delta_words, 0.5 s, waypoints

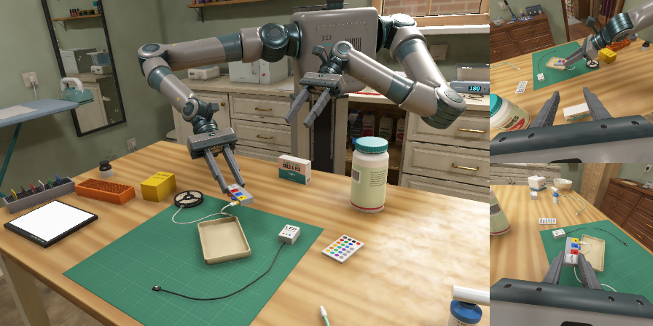R -58 397 795, 37 57 -73, -89 0 -45, 35. L 136 294 985, -59 61 -53, -67 0 74, 60. Camera 483, -3 39 92, 100 7 0

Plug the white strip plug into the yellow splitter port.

R left 30 down 28 near 90 cw 7 close 10 L right 1 tipaway 0
